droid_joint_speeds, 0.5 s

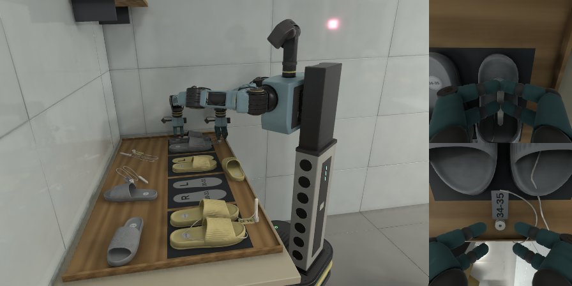R joints 84 5 -96 87 -96 83 -57, 414 66 31, 0 1 -100, 77 -64 0, 37, tips 19 -27 111, 19 27 111, -19 26 110, -19 -26 110. L joints 92 24 -109 55 -78 75 -11, 612 207 32, 2 0 -100, 76 -65 1, 0, tips 19 6 108, 19 -7 108, -19 -8 109, -19 9 109. Torso joints 636. Base. Camera -565 1208 599, 62 -69 -37, -75 -66 -3

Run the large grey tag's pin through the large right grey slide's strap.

[0.19, 0.17, 0.25, -0.04, 0.31, 0.25, 0.80, 0.68, 0.000, 0.002, -0.002, 0.000, 0.000, 0.000, 0.000, -0.002, 0.001, 0.000, 0.001, -0.002, 0.43, 0.29, -0.05, 0.42, -0.07, 0.02, 0.14, 1.00, 0.000, 0.000, 0.000, 0.000, 0.000, 0.000, 0.000, 0.000, 0.000, 0.000, 0.000, 0.000, 0.000, 0.000, 0.000, 0.000]
